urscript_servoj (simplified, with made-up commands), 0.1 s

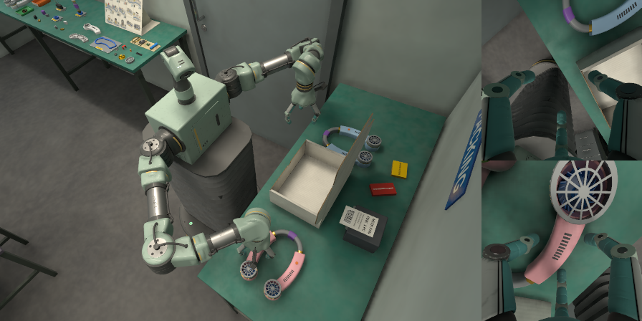R joints 93 46 -96 106 -120 106 29, 469 -235 24, -7 0 -100, -100 5 7, 80, tips 0 -48 147, 41 24 147, -42 24 147. L joints 99 58 -67 126 -125 145 15, 360 274 190, 0 0 -100, 100 -1 0, 93, tips 0 55 147, 47 -27 147, -47 -27 147. Torso joints 248. Base. Camera 705 -481 1038, -41 42 -81, 81 58 -10
right: servoj([1.6157, 0.8036, -1.6726, 1.8428, -2.0885, 1.8522, 0.4985])
right: rq_move(112)
right: set_thumb([0.000, -0.048, 0.147])
right: set_index([0.041, 0.024, 0.147])
right: set_middle([-0.042, 0.024, 0.147])
left: servoj([1.7192, 1.0040, -1.1714, 2.1922, -2.1845, 2.5230, 0.2700])
left: rq_move(87)
left: set_thumb([0.000, 0.055, 0.147])
left: set_index([0.047, -0.027, 0.147])
left: set_middle([-0.047, -0.027, 0.147])
set_torso([0.248])
set_base([0.000, 0.000, 0.0000])

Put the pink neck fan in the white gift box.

right: servoj([1.6051, 0.8037, -1.6739, 1.8422, -2.0946, 1.8417, 0.5034])
right: rq_move(111)
left: set_index([0.047, -0.028, 0.146])
left: set_middle([-0.047, -0.028, 0.146])
